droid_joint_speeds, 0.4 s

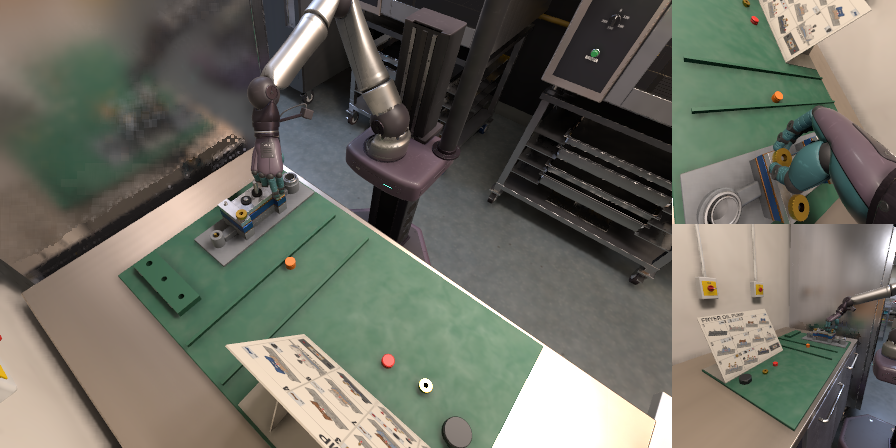R joints 94 40 88 112 -13 45 -52, 441 -82 112, 0 0 -100, 71 71 0, 18, tips 16 26 123, 23 56 125, 10 62 126, -10 43 56, -22 42 51. Torso joints 595. Base. Camera 849 449 817, -47 -38 -79, -65 76 2

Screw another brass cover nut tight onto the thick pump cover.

[0.08, -0.16, 0.01, 0.09, 0.06, -0.17, 0.19, 1.00, -0.002, -0.003, 0.001, 0.000, 0.004, 0.002, 0.000, -0.002, -0.004, 0.000, 0.000, 0.000, 0.000, 0.000, 0.000, 0.000, 0.000, 0.000, 0.000]
